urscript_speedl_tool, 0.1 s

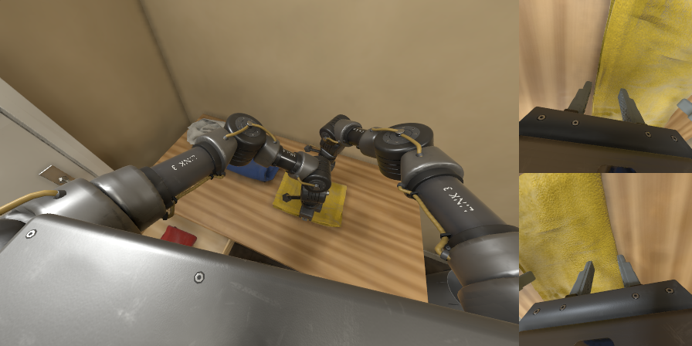R 271 691 443, -4 100 -9, 39 10 92, 43. L 197 692 268, 13 99 5, 38 -10 92, 49. Base. Head 12 56. Camera 1533, 0 83 56, 100 0 0

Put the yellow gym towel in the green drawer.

speedl(in_tool([0.006, 0.003, 0.032, 0.04, -0.11, 0.02]), a=5) # right
rq_move(156) # right
speedl(in_tool([0.003, -0.006, 0.041, 0.00, 0.00, 0.00]), a=5) # left
rq_move(142) # left
set_base([0.000, 0.000, 0.00])
set_head([0.00, 0.00])
